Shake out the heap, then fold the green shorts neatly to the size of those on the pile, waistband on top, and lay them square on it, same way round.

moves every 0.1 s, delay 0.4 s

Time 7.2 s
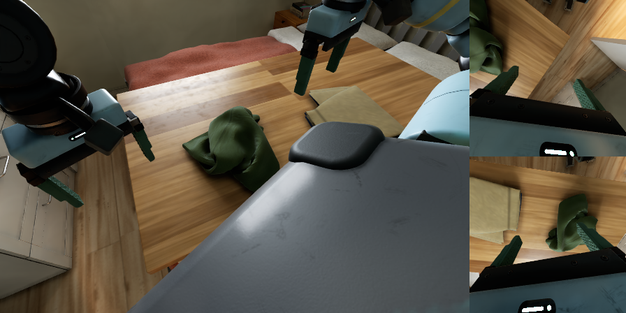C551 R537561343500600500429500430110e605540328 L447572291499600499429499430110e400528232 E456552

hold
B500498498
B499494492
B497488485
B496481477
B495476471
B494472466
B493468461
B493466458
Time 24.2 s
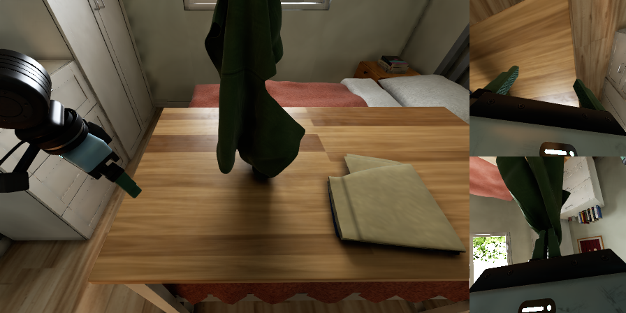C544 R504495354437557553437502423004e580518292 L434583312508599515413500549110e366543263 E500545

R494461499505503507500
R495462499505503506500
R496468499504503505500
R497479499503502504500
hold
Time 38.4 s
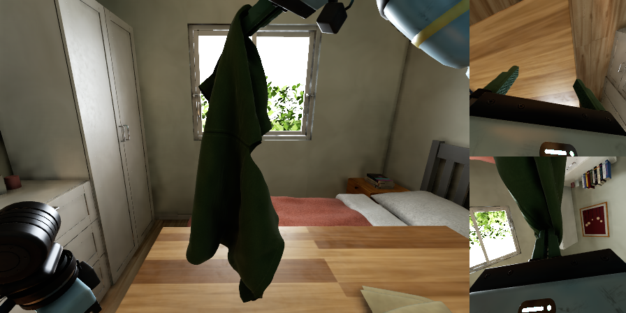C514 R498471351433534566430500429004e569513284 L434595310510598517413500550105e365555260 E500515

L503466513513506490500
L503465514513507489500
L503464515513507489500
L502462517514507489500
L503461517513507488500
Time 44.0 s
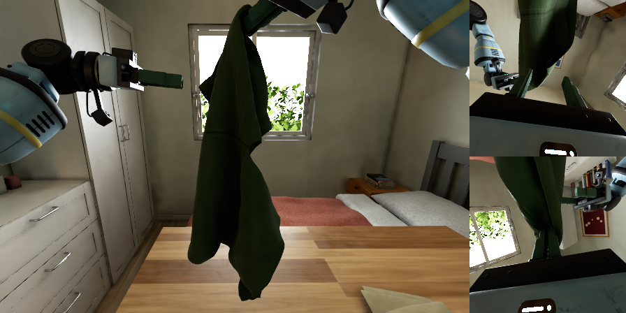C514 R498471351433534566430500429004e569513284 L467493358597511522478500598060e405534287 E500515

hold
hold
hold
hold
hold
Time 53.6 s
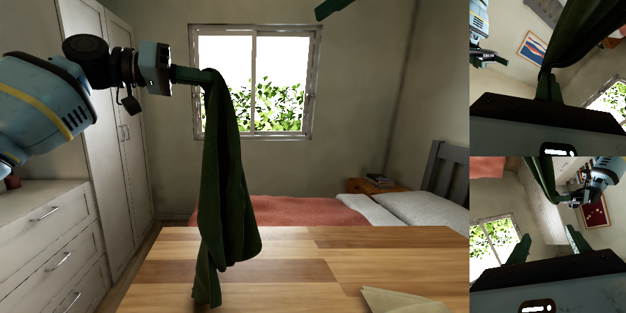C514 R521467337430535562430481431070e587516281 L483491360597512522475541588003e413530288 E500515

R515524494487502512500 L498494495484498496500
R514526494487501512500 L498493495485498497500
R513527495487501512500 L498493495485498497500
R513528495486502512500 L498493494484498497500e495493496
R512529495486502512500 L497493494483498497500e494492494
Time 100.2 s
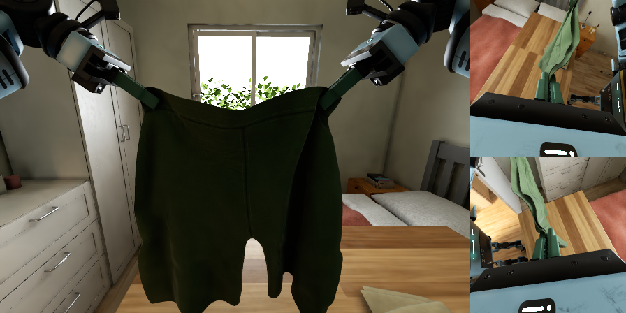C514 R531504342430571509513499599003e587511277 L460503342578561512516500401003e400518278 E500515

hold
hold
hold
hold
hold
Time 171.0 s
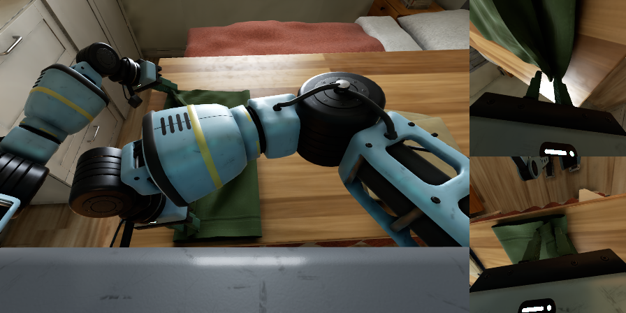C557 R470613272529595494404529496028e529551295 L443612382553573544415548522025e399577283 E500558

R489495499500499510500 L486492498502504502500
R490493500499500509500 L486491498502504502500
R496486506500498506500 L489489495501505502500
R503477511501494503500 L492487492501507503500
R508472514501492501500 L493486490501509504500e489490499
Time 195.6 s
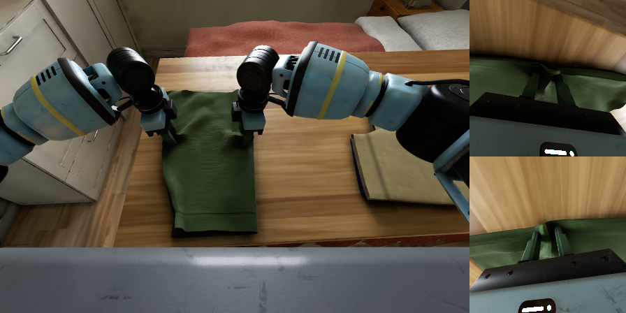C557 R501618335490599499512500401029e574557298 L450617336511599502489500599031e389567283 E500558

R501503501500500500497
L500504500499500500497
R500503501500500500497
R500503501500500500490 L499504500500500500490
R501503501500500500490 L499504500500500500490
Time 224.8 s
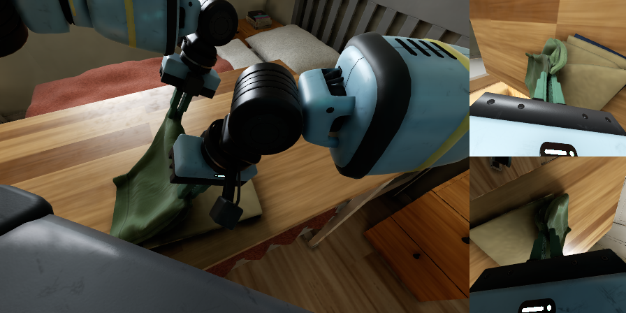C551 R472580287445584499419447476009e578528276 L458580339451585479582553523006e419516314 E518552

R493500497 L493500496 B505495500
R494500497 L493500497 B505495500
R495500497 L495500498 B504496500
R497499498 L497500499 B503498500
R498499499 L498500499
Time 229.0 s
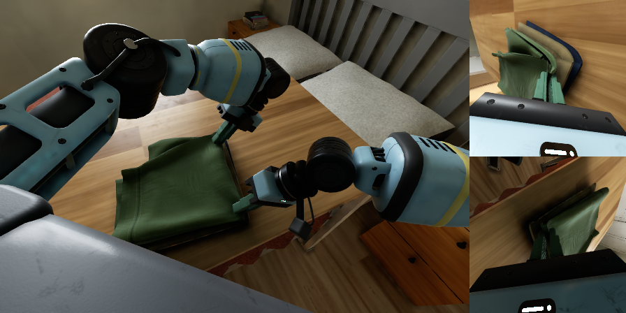C551 R496607293433574496428433479009e602554263 L481607344438574475572567521006e457540315 E518552

R505503499 L505503499499500501500
R505504499 L506504499500500501500
R505503499500500501500 L506504500500500501500
R505503500 L505503500
R504502500
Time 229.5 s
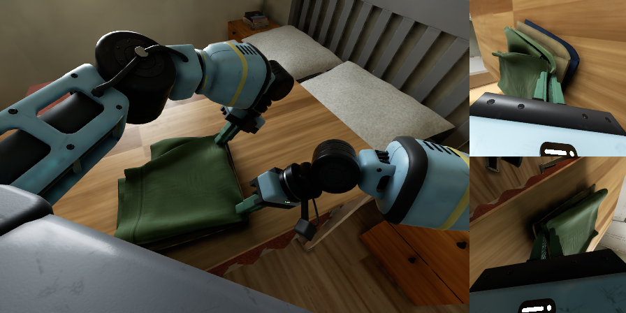C551 R498608292431572495430431480009e604555262 L483608344436573475570568520007e460541314 E518552

L502502500500501500500
L501502500
hold
hold
hold
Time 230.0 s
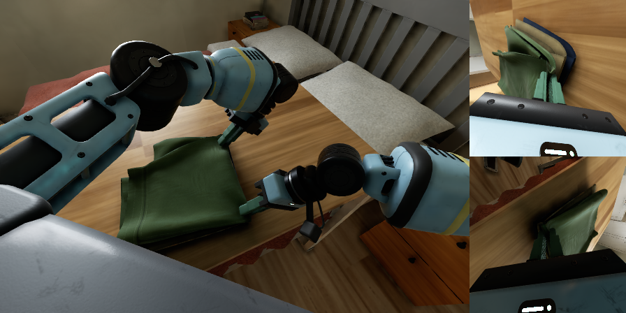C551 R499609292430571495431430480010e606557260 L485609344435572475569570520007e464544313 E518552

hold
R501501500499500500519 L501502500500499499519
hold
hold
hold
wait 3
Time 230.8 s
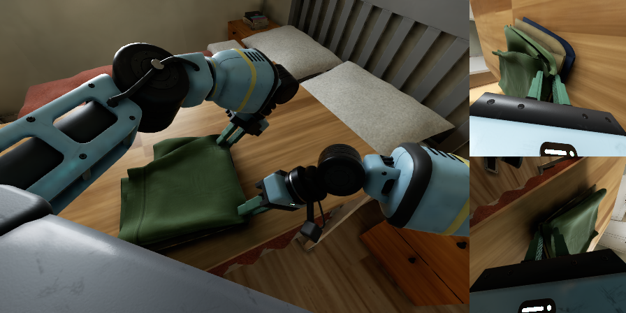C551 R500609292430571494431430481028e606557259 L485609343435571474569570520026e464544312 E518552

hold
R501500500 L501499501
R508498502 L511496504
R515496504 L521494506
R518494505 L523492505500501499500
R517492504 L516490504502502498500
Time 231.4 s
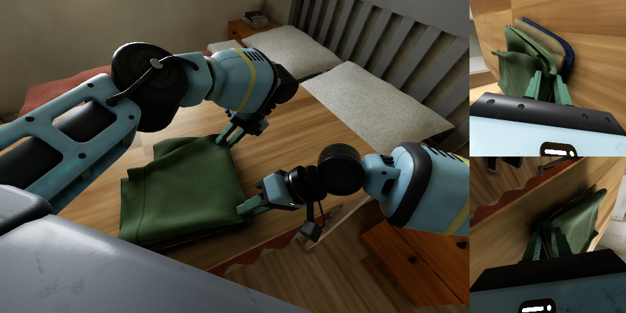C551 R500609292430571494431430481029e606557259 L485609343435572474569570520026e464544313 E518552

R513489504 L508490503504502497500
R510488503 L504490503506503495500
R508486502 L504489503507503493500
R507483501e505488497 L503488503507504492500
R506479502 L503489502506504493500
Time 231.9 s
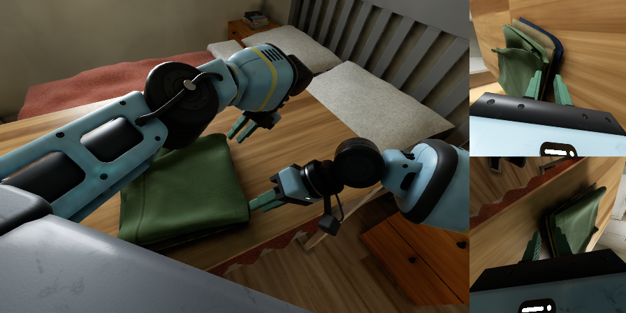C551 R507606294430571494431430481029e609556256 L494605346436573477571568520026e475548307 E518552

R504477501 L502488501506503493500
R503481500500500498500 L498489500505502493500e476478506
R502487498501500496500 L491489499504501492500e472478508
R502490497501500494500 L486490498502500492500e466480507
R503489496501500492500e499491502 L484489498502500491500e463481506
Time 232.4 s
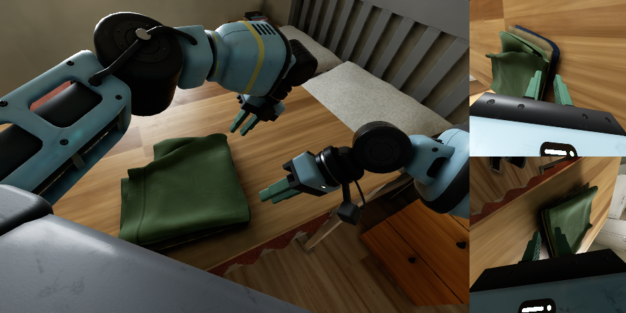C551 R511597296430571494431430481029e613552254 L496600348445583490580556522026e465536312 E518552

R504489495501499492500e497481504 L483489497502500490500
R504488495501499492500 L482487496502499490500
R504486495501499491500 L481485496503499490500
R504487495500499491500 L481486496503500490500
R504487496501500492500 L482487497502500490500
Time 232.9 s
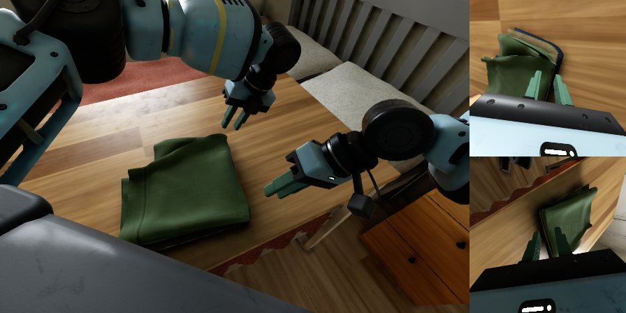C551 R513590294437578496424438479029e613546255 L490594347458591497588542524026e449525316 E518552

R503488496501500492500 L483488497502500491500
R503489496501499493500 L485488497502500491500
R503490496501499494500 L486489497502500492500
R503493497500500496500 L491493498501500495500e482495495
R501497499500500498500
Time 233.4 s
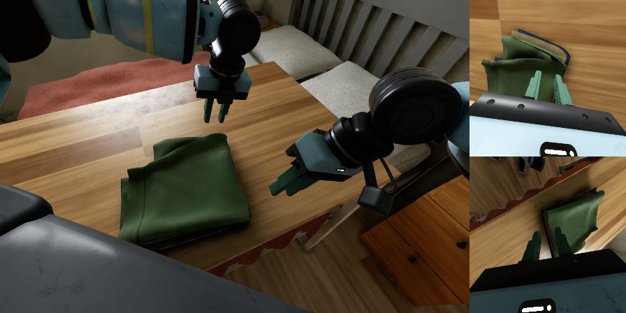C551 R515583291450587496416451477029e611534256 L480586344476597502594523527026e426518315 E518552

L500500500
hold
hold
hold
R488501499499500501478 L492500497501498499540
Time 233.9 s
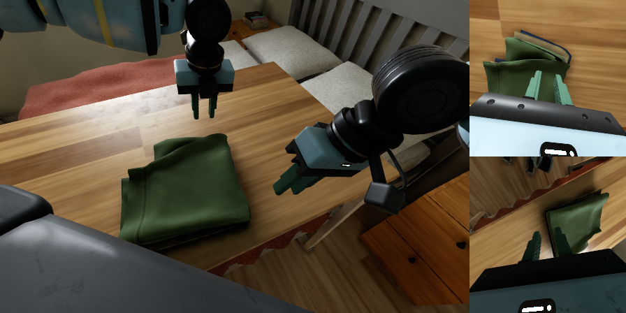C551 R516580290457590497413458476029e609528257 L475583343485599504595513527026e413516313 E518552

R477502498498499501500 L484500493502496499540
R469502498498499501500 L479501491502495498540
R467503498498499502500e479499517 L479502490502495498540
R466505498498499502500e477498517 L480503490502495498531
R466505498498499502500 L480503489502495498500
R464506497498499502500 L480504488502494498500
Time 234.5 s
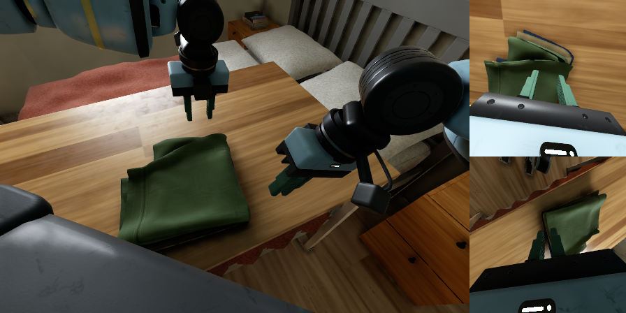C551 R512581290457590495413457476006e605529260 L472583342486599505595512530044e409516312 E518552

R463507496498499502500 L480505487503494499500e477501489
R461508496498499503500 L481506487503494499500e479501489
R461509496498499503500 L483507487503494498500e479504489
R461510496498499502500 L485508487502493497500e479506489
R460511496498499501500 L485509487502493498500
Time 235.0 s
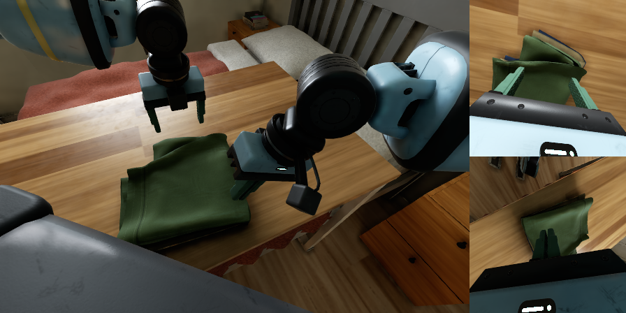C551 R493582288454588491415453476003e592529269 L461584336489599508592507539090e396517307 E518552

R457512496 L487509488503493498500
R456512495500500501500e460504509 L489510488503494498500
R456513495 L491510488502494498500
R459515496 L493510489502494498500
R466517496 L494511490502495499500
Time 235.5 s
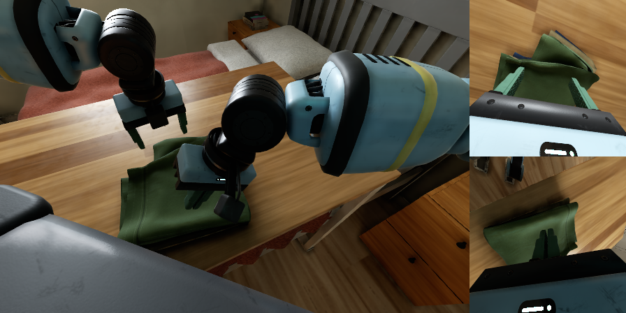C551 R472587286451586486417449477003e575533277 L452588329491599512586501551090e385519301 E518552

R475517497 L496511490502497499500
R487520498 L498512490
R496523499e493510501 L499514490
R501526499e497509501 L500514490
R502526498e499511500 L500514490
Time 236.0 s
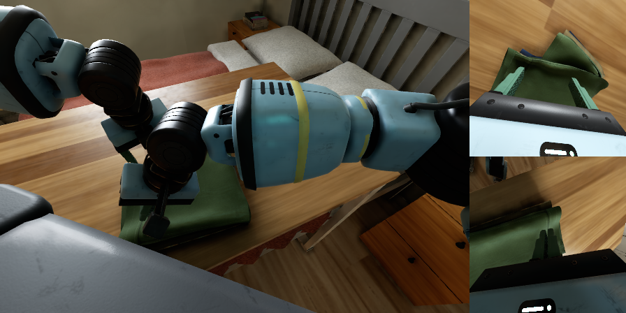C551 R450596283451586485418448477003e554538281 L448595323493598517580496560090e379524297 E518552

R502517496 L501512495
R502509495 L501513498
R502506494 L500512499
R502507493 L499511500
L500511500
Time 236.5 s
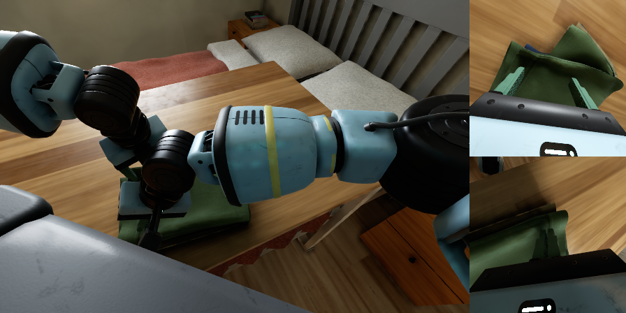C551 R447607281450586485418448477003e549543281 L447600317493598518579495560090e377526297 E518552

L500511501
L498507503e499507500
L496502506e497509498
L495501509
L494501511
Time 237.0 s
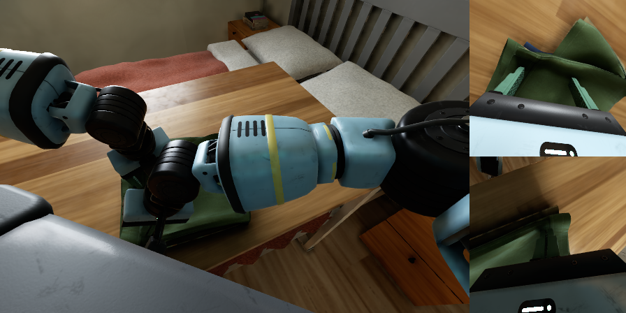C551 R447609280449585486418447477002e550544281 L447607317493598517580495560090e378529298 E518552

L494501511
L494501512
L493502512
L493502512
L493502511
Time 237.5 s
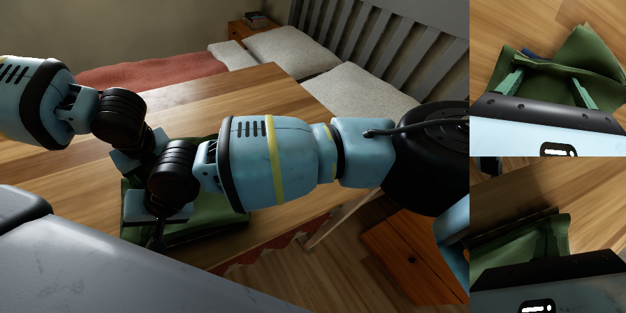C551 R447609280449585486418447477002e550544281 L445609320493598517579495561089e377532298 E518552

L494502511
L494502510
L495502509
L497502506
R502505496 L499500503
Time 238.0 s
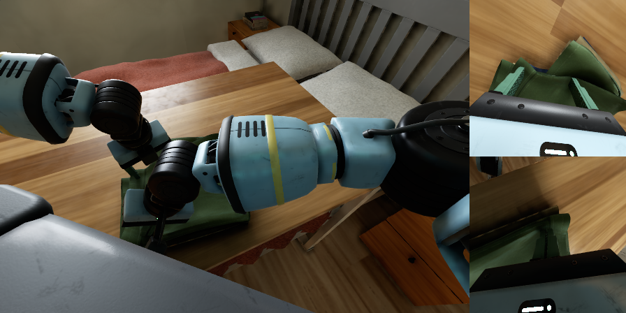C551 R447609280449585487418447477002e550544281 L442610326493598517579495561089e375533296 E518552

R503494497 L500495501
R505482499 L500490501
R508474502500500499500 L500485501
R512473503 L500484501
R518476503500500498500 L499483501
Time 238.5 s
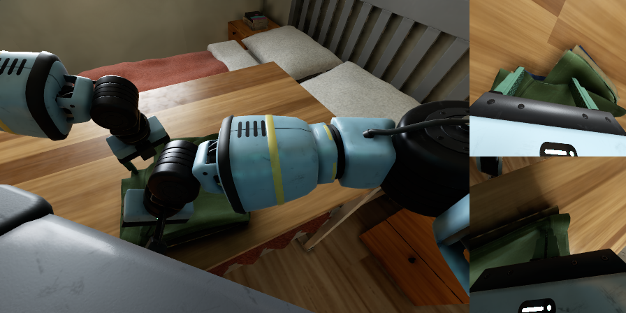C551 R447609280449585486418447477002e550543281 L440610329493598517579495561090e374533296 E518552

R524479504500500498500 L499483502e499491497
R531481503500500497500e528483496 L499482502
R538482502500500497500e532482494 L500481503
R543483503501500497500 L499481504
R546485503501500497500 L499482505
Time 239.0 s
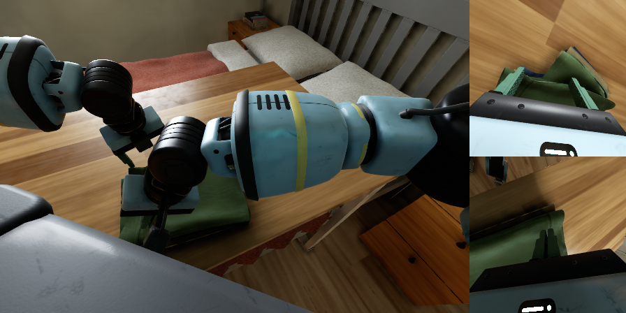C551 R453597281451586486417449477003e556537281 L440602329493598517579495560090e373531294 E518552

R545485503500500497500 L498481506
R544487502 L498481507
R541488503500499498500e535492485 L498482508
R539488503 L498483508
R538489504500500499500 L498483509
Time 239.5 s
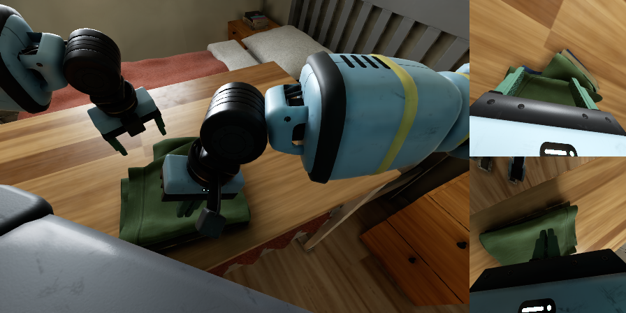C551 R474588283456589488415454476003e574529277 L439592331494598517579495560090e373527293 E518552

R537491503 L498484509
R535492503 L498485509
R533493503500500499500 L498486509
R530494503 L497487509
R527495503e517497486 L497489508e501497500
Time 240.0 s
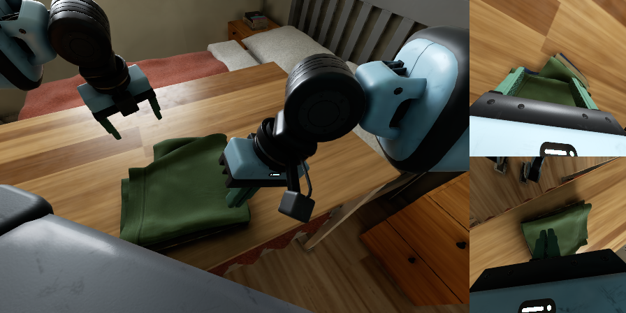C551 R496581285458590488413456475003e593527269 L438583336494598517580495560090e373525292 E518552

R516497501 L499493505e502495500
hold
R500500500 L500500500
hold
hold
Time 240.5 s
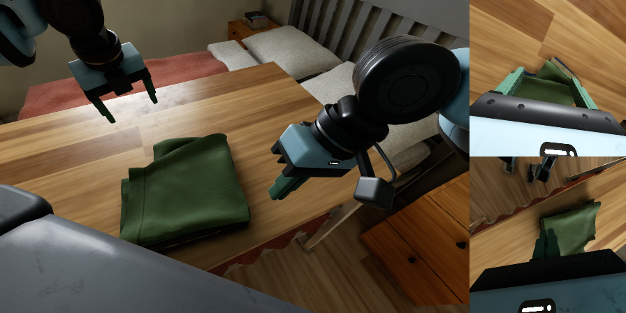C551 R513578287459590489413457475003e605527260 L437575340494598517579495560090e374523293 E518552

hold
R504498500499500500540 L491498494500500500521e492507494
R508496500499500500540 L481495488e482515486
R511494500500500499540 L474493484
R512493499500500499540 L472492482
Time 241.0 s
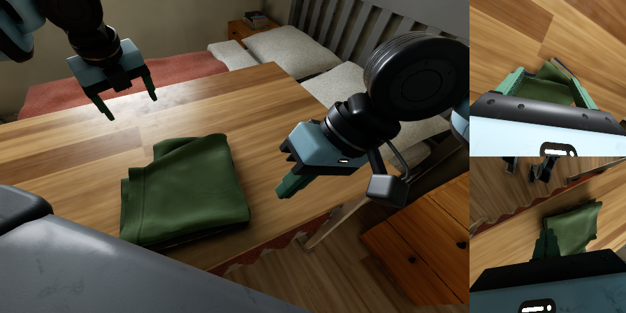C551 R514577287459590489413457475003e606526259 L437575340493598517580495560090e374522292 E518552

R513493499500500500540 L471492481
R514494499500500500540 L470491480
R515494499500500500540 L469491480
R514493499500500500528 L469491480
R513493499 L470492481
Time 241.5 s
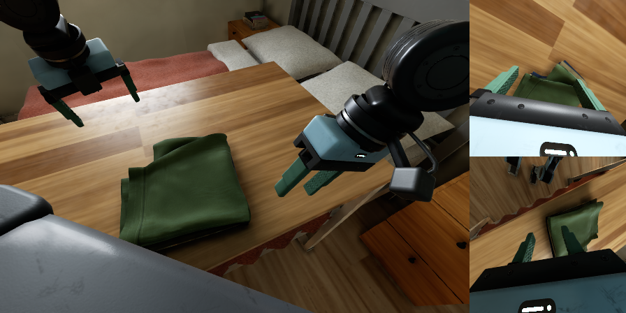C551 R519575287460591488413458476060e609526257 L426571333494598517580495560110e366528285 E518552

R512494499 L472492482
R512495500 L474494484
R510495500 L478494486
R506497500 L487496492
Re501500498 L495499497e498499495
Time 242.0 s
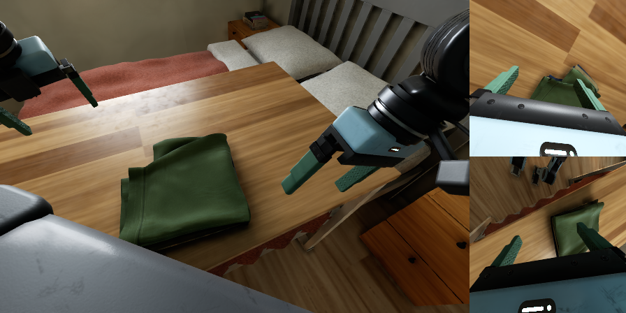C551 R527571286459591488413458475110e614526252 L409567322494598517580494560110e356537270 E518552

hold
hold
hold
hold
hold
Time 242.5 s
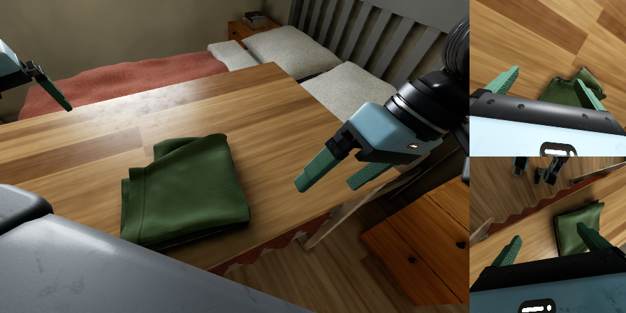C551 R530570287459591488413458475110e616527249 L402565318494598517580495560110e353543262 E518552

hold
hold
hold
hold
hold
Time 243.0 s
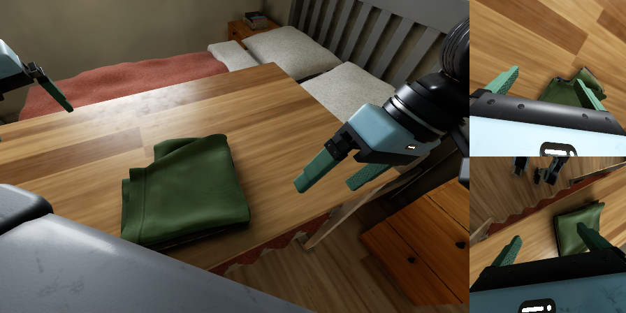C551 R530571287459591488413458475110e616527249 L402566318493598517580495560110e353542262 E518552

hold
hold
hold
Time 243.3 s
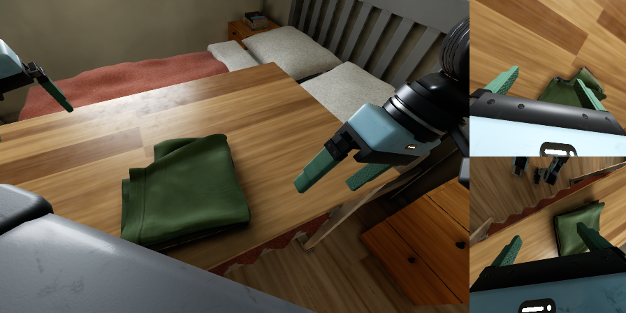C551 R530571287459591488413458475110e616527249 L402566318493598517579495560110e353542262 E518552

hold
hold
hold
hold
hold
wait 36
done
